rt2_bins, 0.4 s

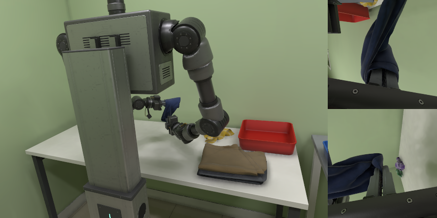R 511 35 139, 73 68 -3, -2 -2 -100, 4. L 527 11 251, 67 -72 -18, 74 63 21, 4. Base. Camera -715 -499 636, 87 39 -30, 39 -92 -8

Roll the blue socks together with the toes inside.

0 127 128 128 129 128 128 162 128 128 128 128 128 128 255 128 128 128
